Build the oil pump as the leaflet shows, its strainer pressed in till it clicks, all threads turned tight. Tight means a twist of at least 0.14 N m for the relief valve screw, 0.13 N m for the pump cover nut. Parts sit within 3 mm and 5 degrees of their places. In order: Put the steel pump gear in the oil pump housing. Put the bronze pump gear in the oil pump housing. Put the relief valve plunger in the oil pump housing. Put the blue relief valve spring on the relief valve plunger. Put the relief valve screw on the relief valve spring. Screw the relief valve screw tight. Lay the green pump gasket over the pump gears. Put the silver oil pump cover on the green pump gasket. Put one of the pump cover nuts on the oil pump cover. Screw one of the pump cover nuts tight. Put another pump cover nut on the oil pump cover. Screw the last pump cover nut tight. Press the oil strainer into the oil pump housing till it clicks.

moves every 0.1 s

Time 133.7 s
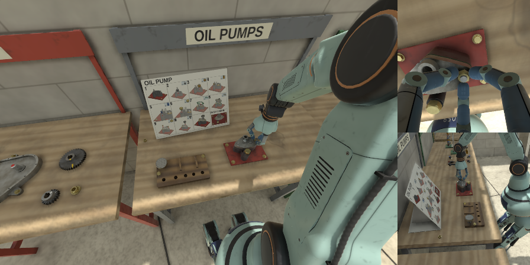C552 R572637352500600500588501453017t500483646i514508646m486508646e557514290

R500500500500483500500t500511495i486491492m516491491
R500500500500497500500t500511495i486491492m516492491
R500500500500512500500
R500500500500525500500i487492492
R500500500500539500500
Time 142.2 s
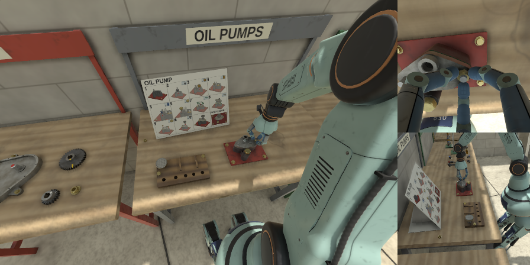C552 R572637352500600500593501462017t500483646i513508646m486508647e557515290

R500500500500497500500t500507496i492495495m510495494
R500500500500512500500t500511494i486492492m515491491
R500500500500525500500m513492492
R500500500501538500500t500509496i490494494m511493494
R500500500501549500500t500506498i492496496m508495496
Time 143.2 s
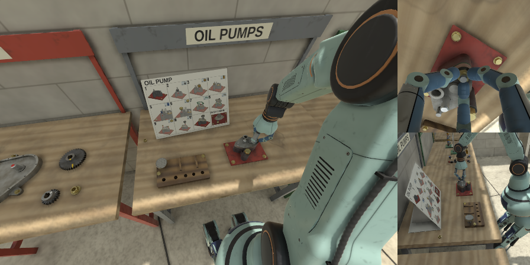C552 R572637352500600501520501402015t500484646i512507645m486508646e557514290

R500500501500456500500i502501500
R500500500500447500500
R500500499500446500500t500502501i499499501m503499501
R500500500500456500500t500502500i498499500m504499499
R500500500500468500500t500506498i492495497m509495496
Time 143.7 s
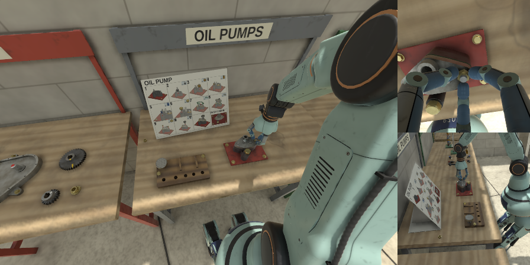C552 R572637352499600501585501447018t500483646i514508646m485508646e557514290

R500500500500483500500t500510494i487492492m514492491
R500500500500497500500t500510495i487492492m514492492
R500500500500512500500t500509496i489493494m512494494
R500500500500525500500t500506498i492495496m509495496
R500500500500539500500
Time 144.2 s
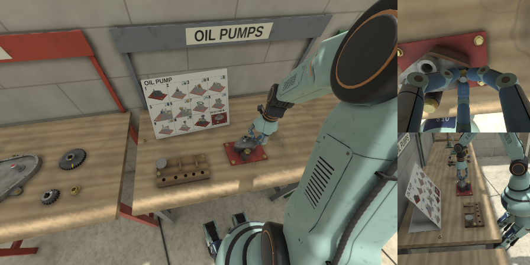C552 R572637352499600501589501454012t500485645i512507645m487507645e557514290

R500500500500549500500
R500500500500555500500t500507497i491494495
R500500500500553500500t500508496i489494494m511493494
R500500501500537500500t500510496i488493493m513492493
R500500501500519500500t500508496i490494494m510494494
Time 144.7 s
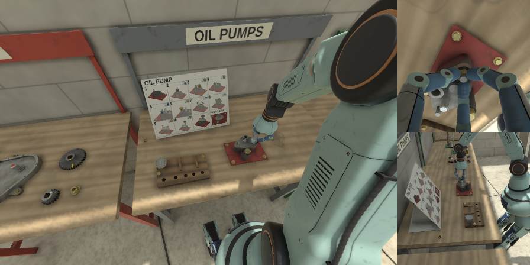C552 R572637352500600501517501401012t500486645i512507645m487507645e557514290

Rt500502499i497498498m503498498
R500500500500497500500t500498500i501500500m499500500
R500500500500477500500t500496500i503502500m497501500
R500500500500458500500
R500500500500448500500
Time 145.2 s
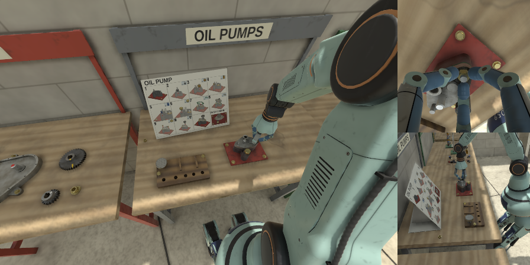C552 R572637352500600501542501409018t500483645i514508645m485508646e557514290

R500500500500445500500t500502501i499499501m502499501
R500500500500450500500
R500500500500459500500i498499501
R500500500500476500500t500501499i498499499m503499498
R500501500500494500500t500505497i493496496m508496495
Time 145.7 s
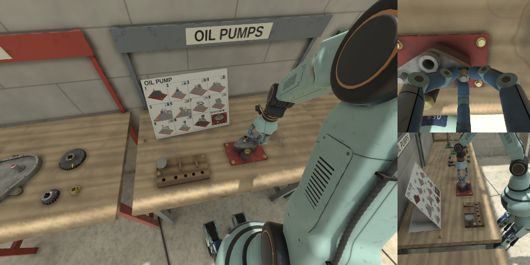C552 R572637352499600501594501465016t500484646i514508646m486508647e557514290

R500501500500511500500t500508495i489493493m512493492
R500500500500523500500t500506497i492495495m509495495
R500499500500528500500t500507497i491495495m509494495
R500500501500526500500t500505498i493497497m507495497
R500500501500517500500t500502499i497499499m502498499
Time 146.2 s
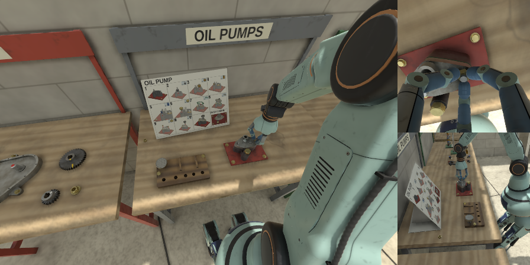C552 R572637352500600501576501435013t500485645i513506645m488508645e557514290

Rt500499500i501501500m499500500
Rt500497500i502502500m497500500
Rt500498500
hold
R500500500500498500500
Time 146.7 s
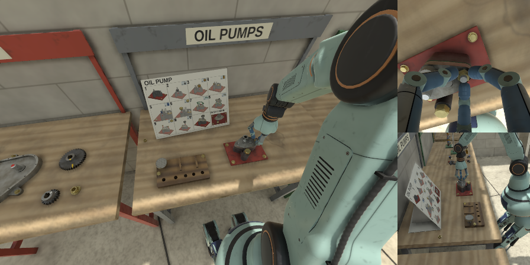C552 R572637352500600501573501431018t500483645i515507645m486510645e557514290

R500500500500490500500
R500500500500481500500m500499499
R500500500500477500500
R500500500500477500500
R500500500500486500500
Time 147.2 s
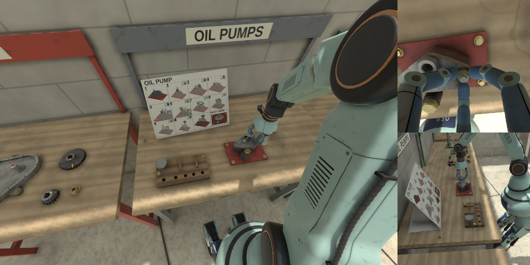C552 R572637352500600501591501458018t500483645i515508645m486508645e557514290

Rt500499500i501501500m498501501
R500500500500499500500t500498501i502502501m497502502
Rt500497501
Ri502502501m498501501
Rt500498501
hold
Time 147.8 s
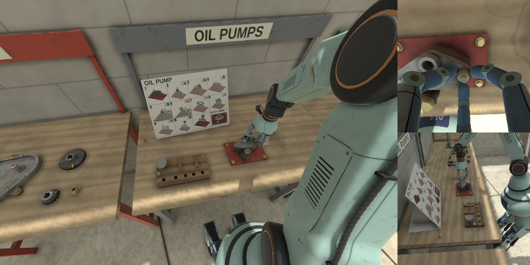C552 R572637352499600501593501462025t500479647i518510646m483510646e557514290

hold
R500501500
Rm499500500
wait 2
Rt500505500i496498500m504498500
hold
Rt500505500
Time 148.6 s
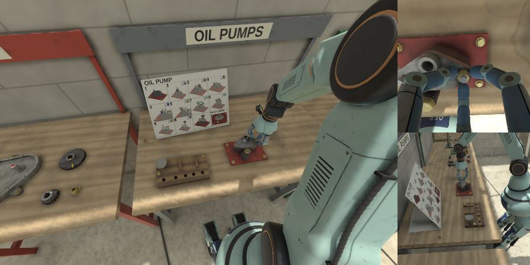C552 R572637352499600501593501462020t500482647i516509646m484509646e557515290

Rt500505500i496498500m504498500
Ri496498500m504498500
Rt500507497i492495496m508495496
Rt500511493i486492491m514492491
Rt500512493i486492491m515491490
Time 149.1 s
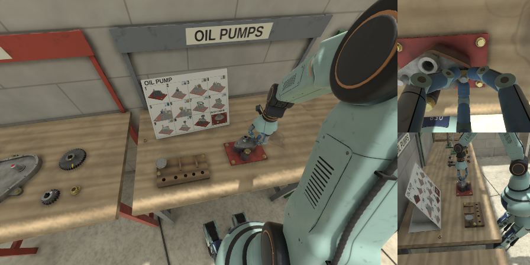C552 R572637352499600501593501462012t500486647i512507646m487507646e557515290

R500500500500504500500t500511494i488493492m513492492
R500500500500511500500t500512494i486492492m515491491
R500500500500516500500t500513493i485492490m516490490
R500500500500518500500i485492491
R500500500500518500500i484493491m514489491
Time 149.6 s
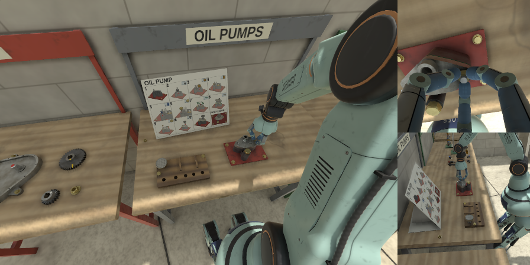C552 R572638352500600501582501443012t500486646i513505645m489509646e557515290

R500500500500517500500t500515492i481492489m516487489
R500500500500518500500t500516491i478492487m518485487
R500500500500518500500t500518490i476491485m519484485
R500499500500517500500m519483485
R501499500500517500500
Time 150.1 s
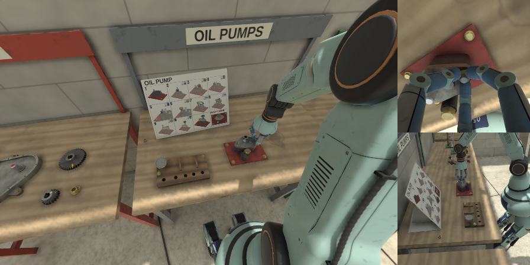C552 R572638352500600501560501420011t500486646i513505645m490509645e557515290

R501500500500518500500i475492484m518482485
R500500500500518500500
R501499500500516500500
R501499500500511500500i474494484m516480485
R501500500500507500500
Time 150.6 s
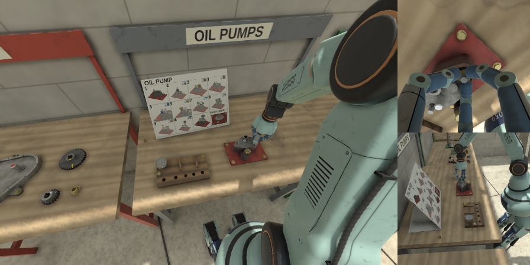C552 R572638352500600501535501406012t500486646i514503645m491510645e557515290

R501500500500506500500i473496484m515479485
R501499500500506500500
R501499500500506500500t501518489m515478485
R501500500500505500500
Rt501518489i472497484m514477485
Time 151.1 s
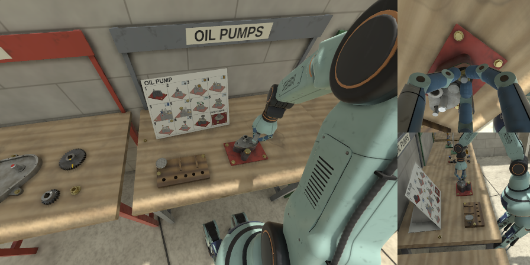C552 R572638352499600501526501403012t500486646i513503645m491510645e557515290

hold
Rt501519490i473498485m514476485
hold
R500499500500497500500t500510495i487496493m509488493
R500498500500490500500t500500499i500499500m501500500
R500498500500485500500t500498500i502501500m498501500
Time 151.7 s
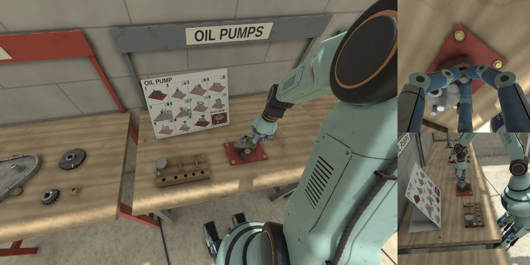C552 R572637352499600501532501405013t500485646i514504645m490510646e557515290

R500499500500485499500t500496500i503502500m497502500
R500500500500490500500t500499500i500501500m499501500
R500500500500495500500t500498500i502501500m498501500
Rt500498500i502503500m497501500
Rt500497500i502504500m496500500
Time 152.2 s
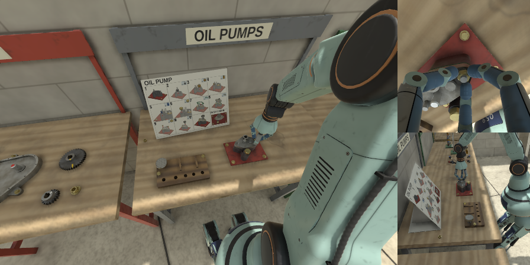C552 R572637352500600501547501412020t500482646i516506646m486512646e557514290

Ri502504501m496499501
Rt500498501m497499501
Ri501502501
Rm499500500
Rm499500500
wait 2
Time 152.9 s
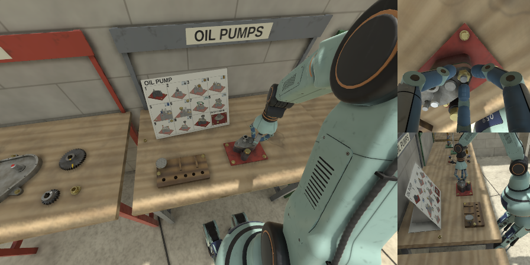C552 R572637352500600501547501412026t500479647i518510647m482511647e557514290

R500494500
R499487500t500497500i503502500m497501500
R495481499500499500500
R488478497501497500500
R474481494503493500500
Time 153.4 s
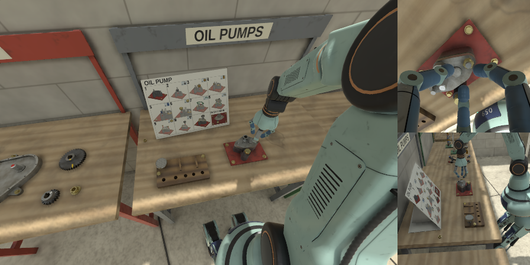C552 R568629351500600502550502414032t500476647i521512647m479512647e555512284

R460488490505490500500
R448495487509487500500
R442500485512484500500
R441503485513481501500
R440504485512480502500
